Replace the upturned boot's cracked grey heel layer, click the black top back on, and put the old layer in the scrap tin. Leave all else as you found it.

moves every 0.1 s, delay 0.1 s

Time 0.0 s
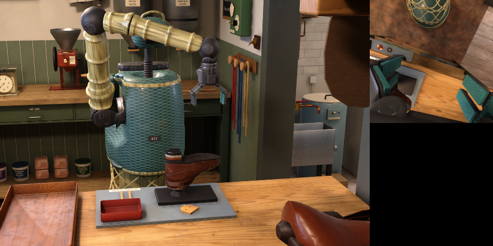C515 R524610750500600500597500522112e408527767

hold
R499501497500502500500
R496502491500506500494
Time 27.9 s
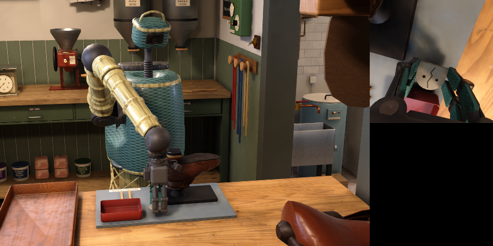C515 R477672645500600500518500402056e414559731

R452493496e463494503
R448501495e463496503
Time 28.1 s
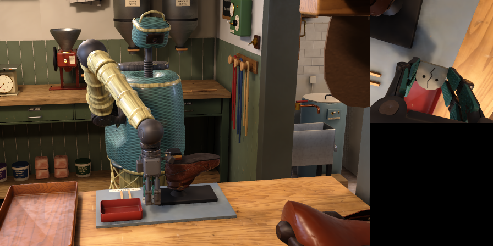C515 R467666645500600500518500402056e403556734

R451501496500499500500e468497504
R464500498e476498504
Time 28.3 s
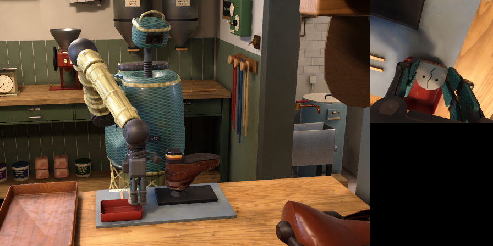C515 R455667643500600500518500402056e396555734

R477500499e486499502
R490500499e495499500
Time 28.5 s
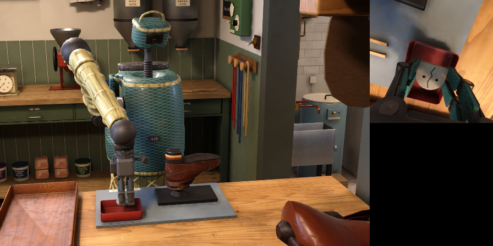C515 R449667643501600500519500402056e393555735

R498500500e499500500
hold
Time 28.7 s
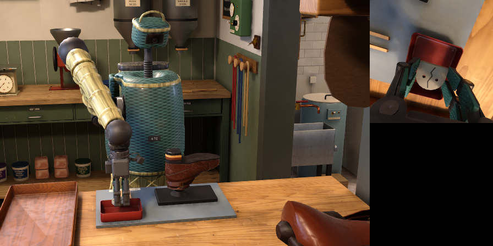C515 R447667643501600500519500402056e392555735

hold
hold
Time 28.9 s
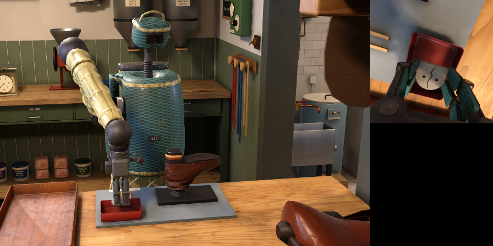C515 R447667643500600500519500402056e392555735

hold
R499504502
R499510503500501500500
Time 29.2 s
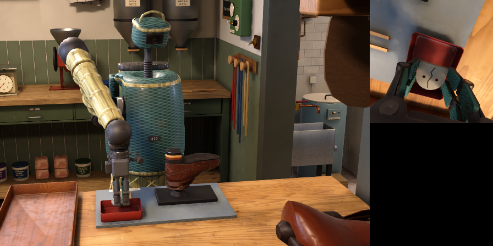C515 R447667643500600500519500402056e392555735

R499517502
R500521501
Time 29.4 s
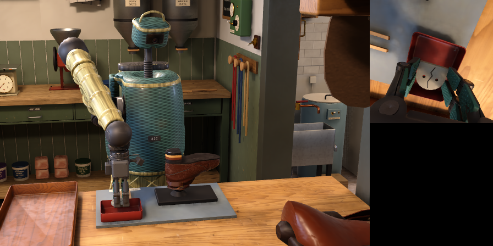C515 R446669644500600500518500402056e392555735

R500519500
R500512500
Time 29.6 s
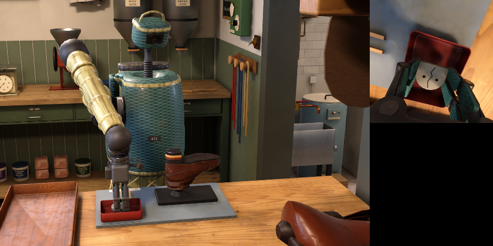C515 R446675644500600500518500402056e393557733

R500507501
R500506501e498503497
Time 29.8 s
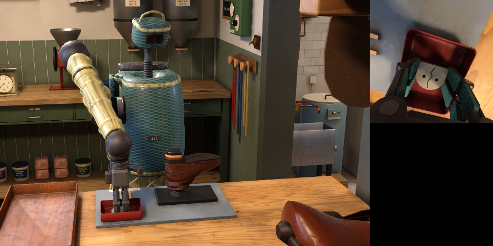C515 R446677644500600500518500402056e393558732

Re498503498
hold
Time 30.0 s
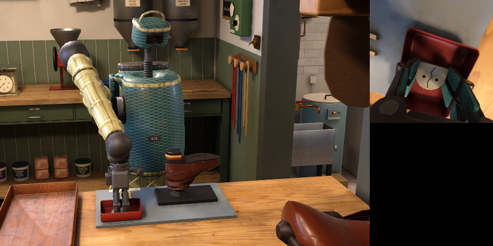C515 R446678644500600500518500402056e393558732

hold
hold
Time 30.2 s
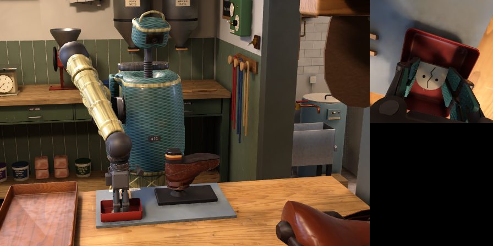C515 R446678644500600500518500402056e393559732

R500502500500500500510
R500502500500500500507
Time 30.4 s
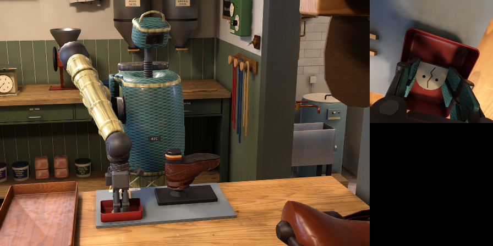C515 R446678644500600500518500402057e393559732

hold
hold
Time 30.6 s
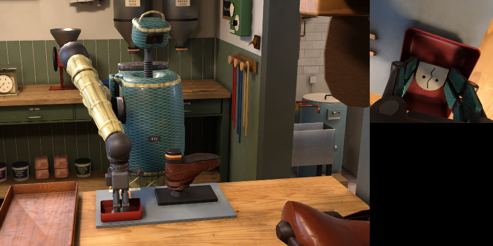C515 R446679644500600500518500402064e393559732

R500498500
R500493500
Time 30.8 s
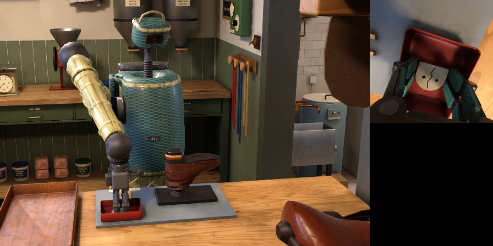C515 R446678644500600500518500402063e393559732

R500486501
R501473501
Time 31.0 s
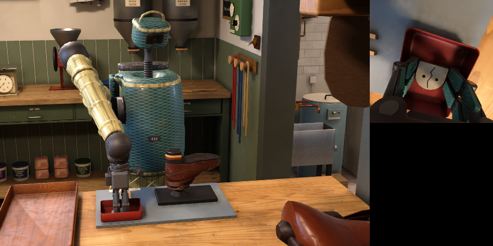C515 R446677644500600500518500402063e393558732

R501462500500500500513e495486511
R501456500e493485513
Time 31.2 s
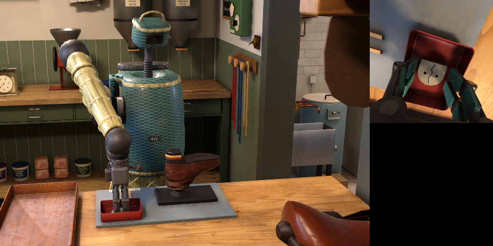C515 R446672644500600500518500402063e393556734

R500455500500500500523e495485514
R500455500e497486514
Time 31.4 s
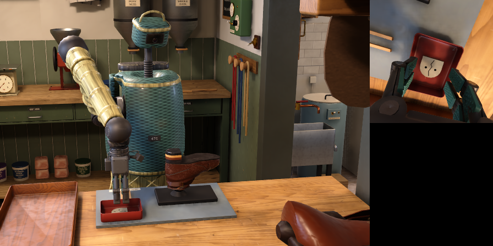C515 R446662644500600500518500402075e391552737

R501459501500500500503e498488512
R501470500e499492508
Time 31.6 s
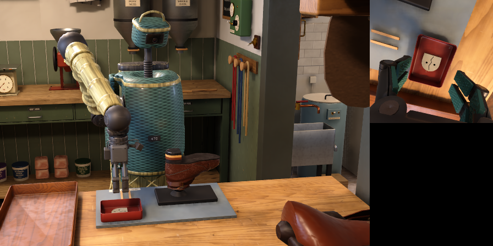C515 R446652644500600500518500402086e390549740

R500482499e500496504
R500493500
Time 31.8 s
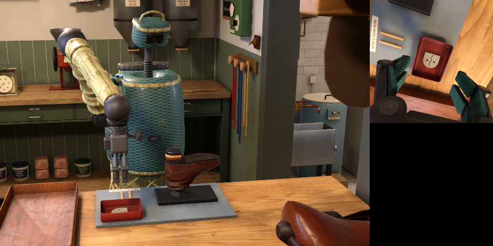C515 R446645644501600499518499402090e390547742

hold
hold
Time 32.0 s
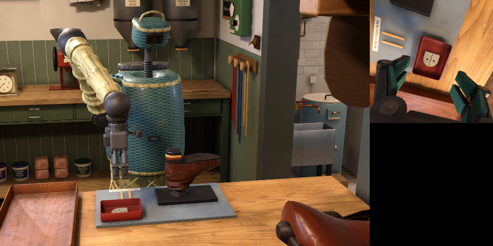C515 R446643644500600500518500402090e390547743

hold
R500500500
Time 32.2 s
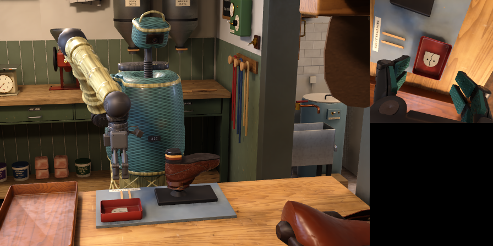C515 R446643644500600500518500402090e390547743

hold
hold
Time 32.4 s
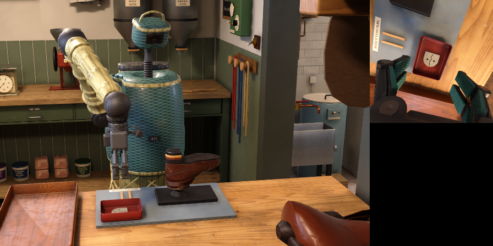C515 R446643644500600500518500402090e390547743

hold
hold
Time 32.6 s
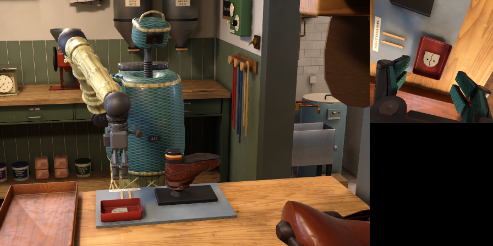C515 R446643644500600500518500402090e390547743

hold
hold
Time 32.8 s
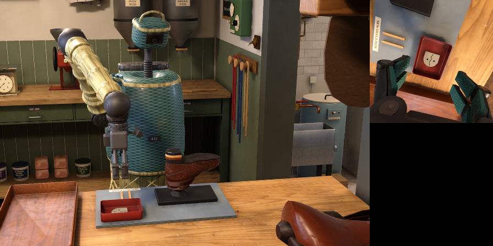C515 R446643644500600500518500402090e390547743

done
